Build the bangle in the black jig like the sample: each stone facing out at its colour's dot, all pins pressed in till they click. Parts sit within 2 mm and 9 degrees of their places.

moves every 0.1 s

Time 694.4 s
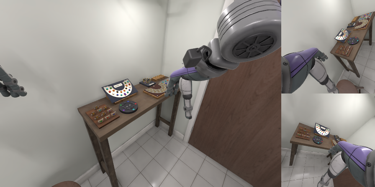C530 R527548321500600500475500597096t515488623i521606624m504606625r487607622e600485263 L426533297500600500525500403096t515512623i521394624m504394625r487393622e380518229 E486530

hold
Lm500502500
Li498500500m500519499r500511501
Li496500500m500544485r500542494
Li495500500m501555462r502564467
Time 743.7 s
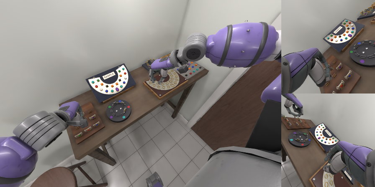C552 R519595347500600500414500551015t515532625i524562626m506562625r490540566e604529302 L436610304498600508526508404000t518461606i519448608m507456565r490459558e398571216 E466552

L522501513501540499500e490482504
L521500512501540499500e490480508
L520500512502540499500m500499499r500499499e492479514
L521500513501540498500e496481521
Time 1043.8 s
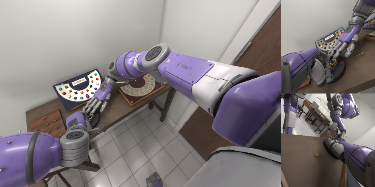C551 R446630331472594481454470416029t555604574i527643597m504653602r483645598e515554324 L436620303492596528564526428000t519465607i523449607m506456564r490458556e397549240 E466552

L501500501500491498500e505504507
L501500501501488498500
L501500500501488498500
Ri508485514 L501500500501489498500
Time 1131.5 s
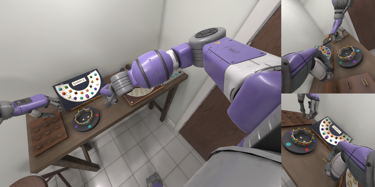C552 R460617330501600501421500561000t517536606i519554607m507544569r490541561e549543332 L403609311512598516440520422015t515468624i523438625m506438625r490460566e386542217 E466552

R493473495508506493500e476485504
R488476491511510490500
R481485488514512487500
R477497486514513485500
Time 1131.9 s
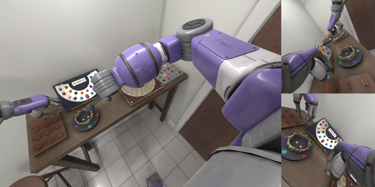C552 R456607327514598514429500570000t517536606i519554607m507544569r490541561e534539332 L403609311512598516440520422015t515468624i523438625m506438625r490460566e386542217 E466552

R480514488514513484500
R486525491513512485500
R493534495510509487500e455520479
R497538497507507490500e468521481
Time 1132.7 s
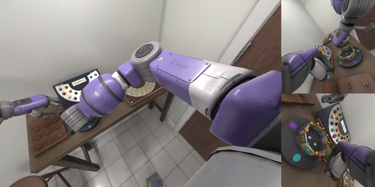C552 R451625324542586528445500583000t517536606i519554607m507544569r490541561e506551321 L403609311512598516440520422015t515468624i523438625m506438625r490460566e386542218 E466552

hold
R500500499
hold
R498499498
R496498497499500502500
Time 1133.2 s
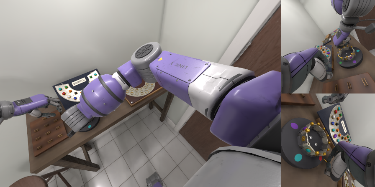C552 R451625323542587528444500583000t517536606i519554607m507544569r490541561e506551321 L403609311512598516440520422015t515468624i523438625m506438625r490460566e386542217 E466552

R495497497498500503500
R497497499497500504500
R498496499496500506500
R498495499496500507500
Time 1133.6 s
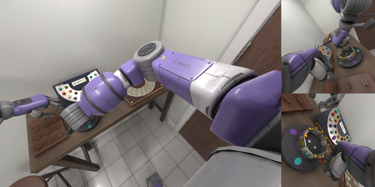C552 R449623323535591524444500583000t517536606i519554607m507544569r490541561e508551322 L403609311512598516440520422015t515468624i523438625m506438625r490460566e386542218 E466552

R498494499496500507500
R498495499495500507500
R498495498495500507500
R497496498495500506500
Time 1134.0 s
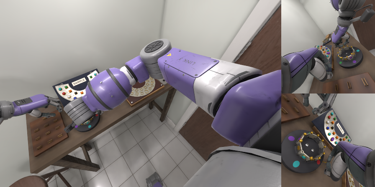C552 R448622322526595518444500583000t517536606i519554608m507544569r490541561e513550324 L403609311512598516440520422015t515468624i523438625m506438625r490460566e386542217 E466552

R497496498495500506500
R497497498496500507500e508497504
R497498498496500507500
R496497498496500507500
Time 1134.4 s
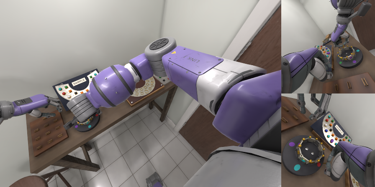C552 R446620321517598512444500583000t517536606i519554607m507544569r490541561e516549326 L403609311512598516440520422015t515468624i523438625m506438625r490460566e386542218 E466552

R497498498496500506500t501502499r500500499
R498498498496500505500
R500495500
R502490501
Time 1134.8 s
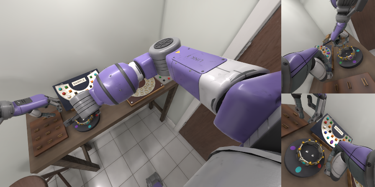C552 R446619320512599508444500583000t518536606i519554607m507544569r490541560e519549327 L403609311512598516440520422015t515468624i523438625m506438625r490460566e386542217 E466552

R503487502
R503487502
R503489502
R502491502
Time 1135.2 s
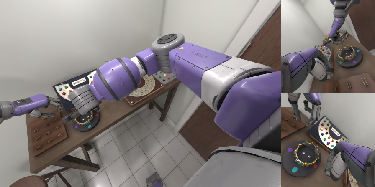C552 R447614321512599508444500583000t518536606i519554607m507544569r490541560e521547328 L403609311512598516440520422015t515468624i523438625m506438625r490460566e386542218 E466552

R501495501
hold
hold
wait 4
R500498495
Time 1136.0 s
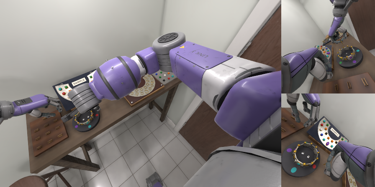C552 R447613321512599508444500583000t518536606i519554607m507544569r490541560e521546329 L403609311512598516440520422015t515468624i523438625m506438625r490460566e386542218 E466552

R501496489
R502494482e493497499
R501492478
R497492475501500499500
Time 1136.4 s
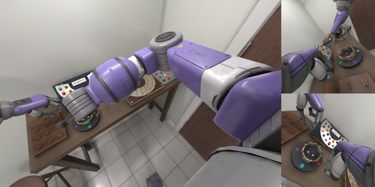C552 R447610313512599508444500583000t518536606i519554607m507544569r490541560e519545328 L403609311512598516440520422015t515468624i523438625m506438625r490460566e386542217 E466552

R491493475
R486496477
R481498480500500499500
R479501485e475501488
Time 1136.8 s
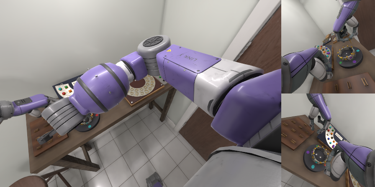C552 R441609304513599509444500583000t518536606i519554607m507544569r490541560e510547324 L403609311512598516440520422015t515468624i523438625m506438625r490460566e386542217 E466552

R479503488500500499500
R483505493
R489506497
R494505500
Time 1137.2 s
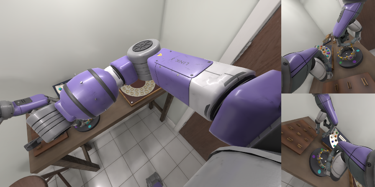C552 R435611302514599509444501583000t518536606i519554607m507544569r490541560e503548320 L403609311512598516440520422015t515468624i523438625m506438625r490460566e386542217 E466552

hold
hold
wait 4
R500500500500500501500
R501501501500500502500
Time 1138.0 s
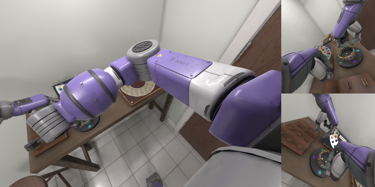C552 R435611302513599509444500583000t518536606i519554607m507544569r490541560e503548320 L403609311512598516440520422015t515468624i523438625m506438625r490460566e386542217 E466552

R501502501499500502500
R501504500
R500505499500500501500
R500507500
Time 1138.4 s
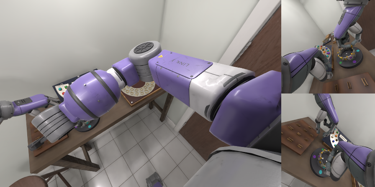C552 R435613302511599508444499583000t518536606i519554607m507544569r490541560e504549321 L403609311512598516440520422015t515468624i523438625m506438625r490460566e386542217 E466552

R500505500
hold
hold
hold
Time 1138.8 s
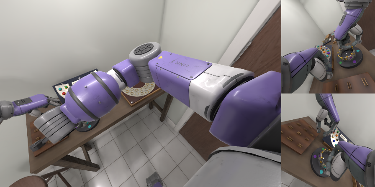C552 R435614302511599508444499583000t518536606i519554607m507544569r490541560e504550320 L403609311512598516440520422015t515468624i523438625m506438625r490460566e386542217 E466552

R499501500
R499502500499500500500
R499503500
R500504500
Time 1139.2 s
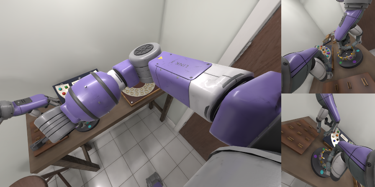C552 R435614302511599507444500583000t518536606i519554607m507544569r490541560e504550320 L403609311512598516440520422015t515468624i523438625m506438625r490460566e386542217 E466552

R500504500
hold
hold
hold
